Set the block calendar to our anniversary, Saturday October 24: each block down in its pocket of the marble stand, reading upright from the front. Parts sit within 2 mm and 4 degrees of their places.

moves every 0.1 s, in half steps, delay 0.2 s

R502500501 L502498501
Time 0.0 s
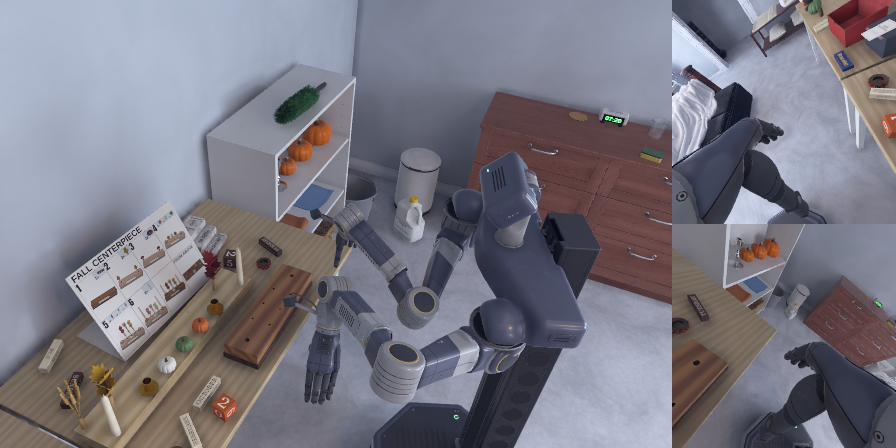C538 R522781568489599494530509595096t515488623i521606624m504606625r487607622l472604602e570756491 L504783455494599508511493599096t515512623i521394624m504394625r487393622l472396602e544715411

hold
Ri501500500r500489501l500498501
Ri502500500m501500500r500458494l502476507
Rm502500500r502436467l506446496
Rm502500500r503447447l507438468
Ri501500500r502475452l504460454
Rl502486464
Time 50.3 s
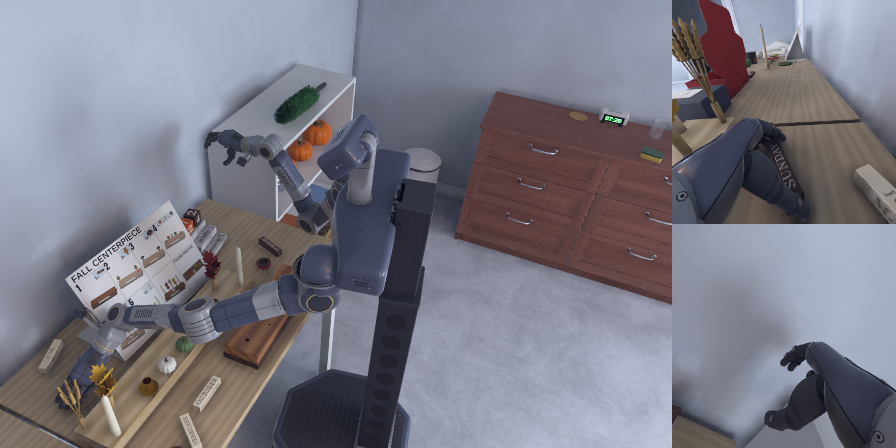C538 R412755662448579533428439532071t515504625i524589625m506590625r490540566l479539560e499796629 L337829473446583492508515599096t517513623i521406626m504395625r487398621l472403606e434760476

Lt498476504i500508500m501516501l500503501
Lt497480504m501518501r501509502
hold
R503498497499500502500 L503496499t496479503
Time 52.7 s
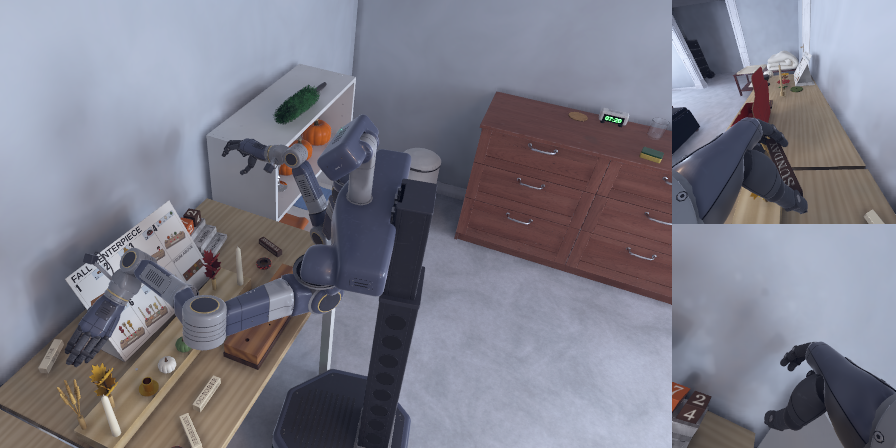C538 R428758654437575520432434531071t515504625i524589625m506590625r490540566l479539560e511805620 L360773467445583492508515598087t515508624i521419626m504393625r487395622l472406607e445725445

Lt499481503
L502500501
hold
hold
hold
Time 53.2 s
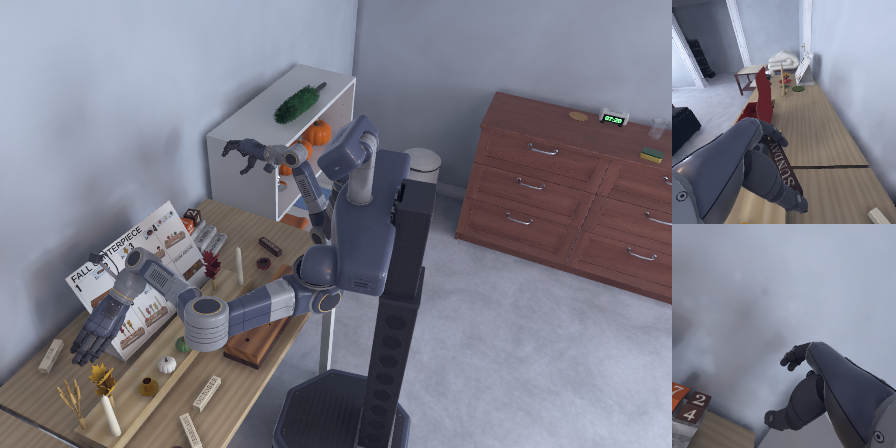C538 R428758654437575520432434531071t515504625i524589625m506590625r490540566l479539560e511805620 L362772467445583492508515599087t515508624i521419626m504393625r487395622l472406607e446724443

Le496522498
Le496540494
Le494538498
Lt499482503m500519501
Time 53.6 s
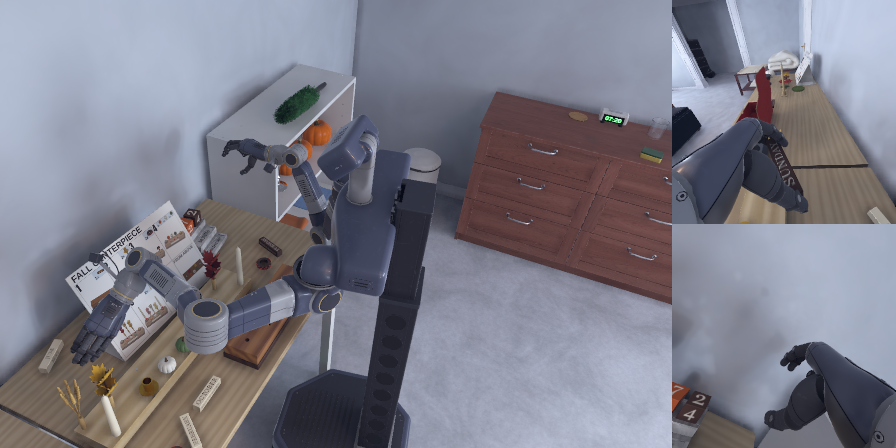C538 R428758654437575520432434531071t515504625i524589625m506590625r490540566l479539560e511805620 L362772467446584492508515599087t516508624i521419626m504393625r487396622l472406607e446725443

hold
hold
hold
hold
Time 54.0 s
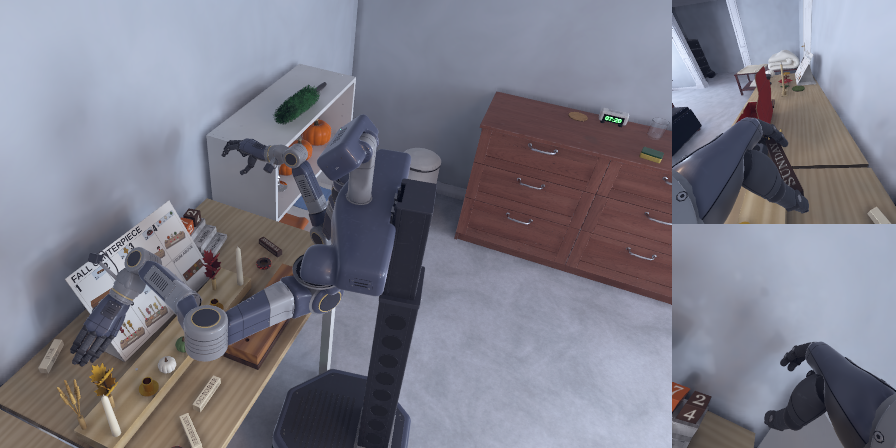C538 R428758654437575520432434531071t515504625i524589625m506590625r490540566l479539560e511805620 L362772467446584492508515599087t516508624i521419626m503394625r487396622l472406607e446730442

B496497492
B488490478
B479483462
B472478449
B466474439
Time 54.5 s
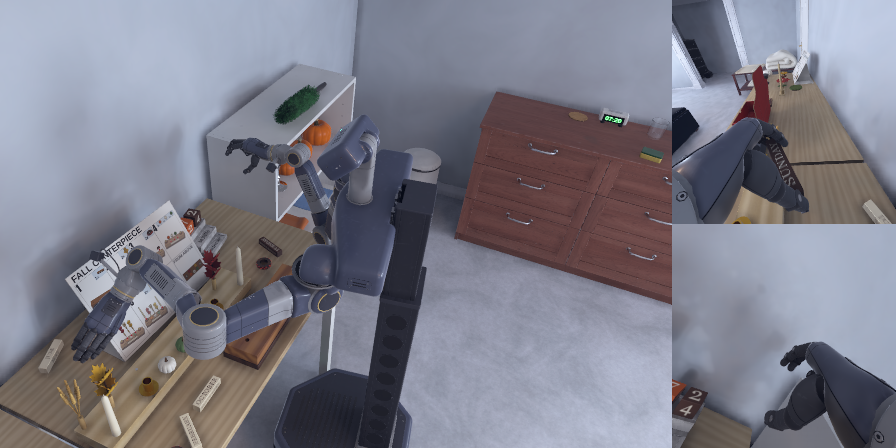C538 R433758658438575523432434533071t515504625i524589625m506590625r490540566l479539560e516805622 L361773473446584494511514598087t517508624i521419626m503394625r487396622l472406607e446730446

Lt497482503 B463471434
B463472433
B466474437
B471478446
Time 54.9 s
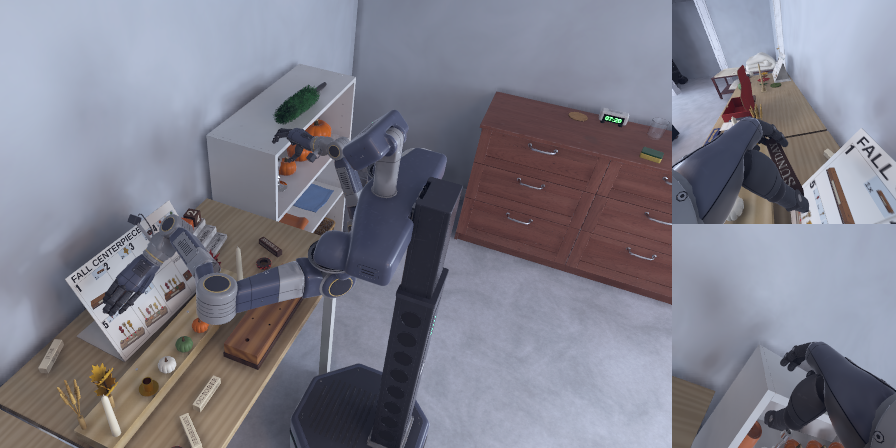C538 R474758682442575533440434545071t515504625i524589625m506590625r490540566l479539560e548805631 L371772513445583503528515595087t517508624i521419626m503394625r487396622l472406607e448730470

B478482459
B486489474
B494494488
B500491490
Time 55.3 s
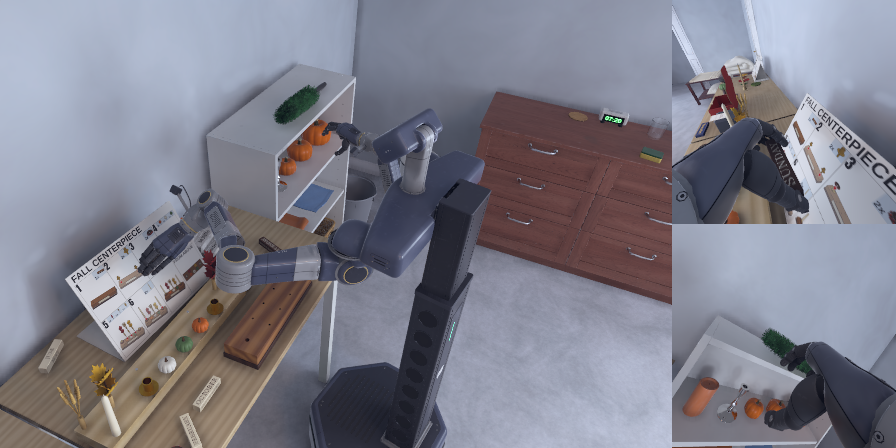C538 R515758697448575542448434554071t515504625i524589625m506590625r490540566l479539560e579805634 L385771547446583512544515589087t516508624i521419626m503394625r487396622l472406607e453730493

B502479479
B502464465
Lt496482503m502519501 B501452453
L517488511499500502500 B501444445
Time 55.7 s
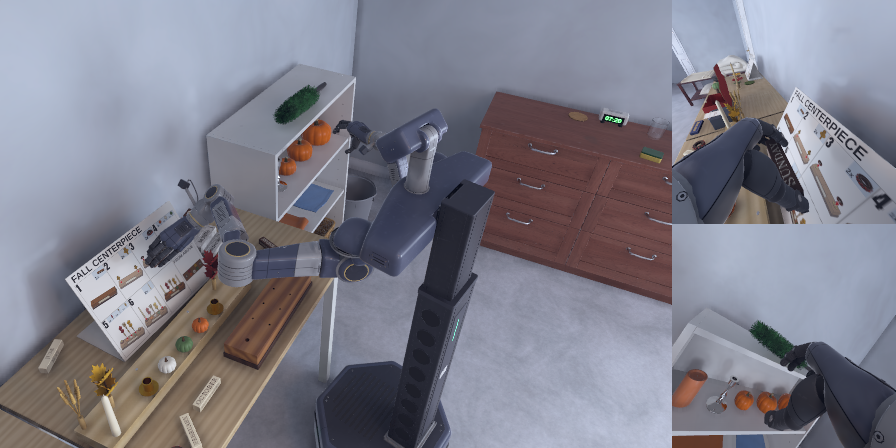C538 R524758701451575545450434556071t515504625i524589625m506590625r490540566l479539560e588805638 L387773558448584515548514587087t516508624i521419626m503394625r487396622l472406607e455730502

L508494501 B501441442
B501443444
B500449449
B500459458
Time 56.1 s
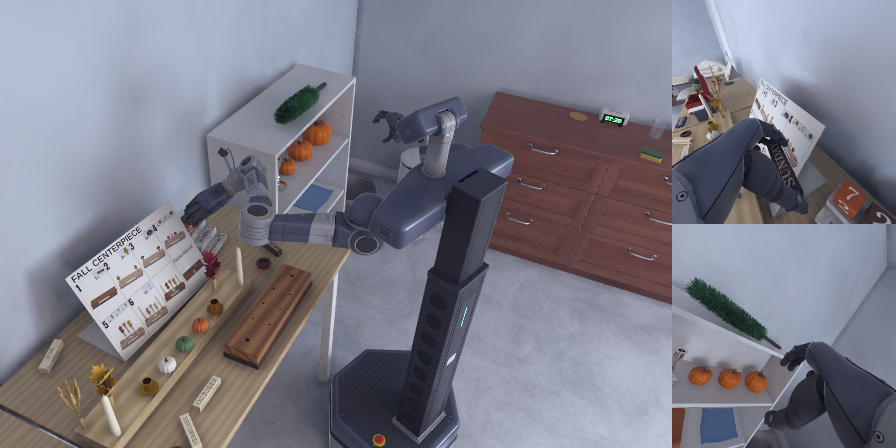C538 R566759728458575552461434564071t515504625i524589625m506590625r490540566l479539560e616805653 L408772608450583523561515578088t515509624i521419626m504394625r487396622l472406607e463730540

B501471470
B501485484
hold
hold
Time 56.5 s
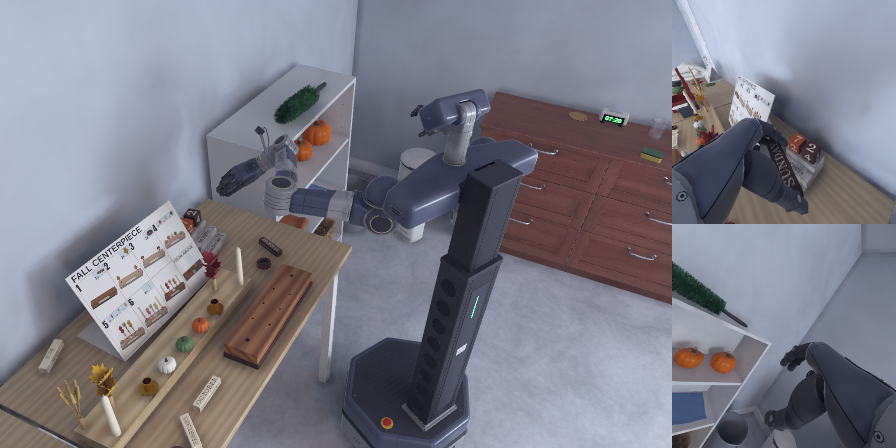C538 R601759743465575556469434569071t515504625i524589625m506590625r490540566l479539560e640805662 L428771644453583529571515569088t515509624i521419626m504394625r487396622l472406607e474730570

hold
hold
hold
Lt499481503
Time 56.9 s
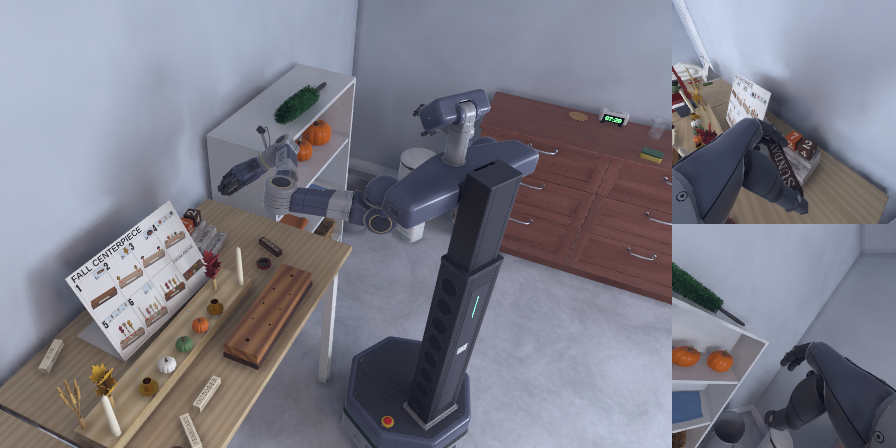C538 R600758742466575557469434568071t515504625i524589625m506590625r490540566l479539560e641805662 L427773645454584530571514569088t515509624i521419626m504394625r487396622l472406607e475730571

hold
hold
hold
L503498497
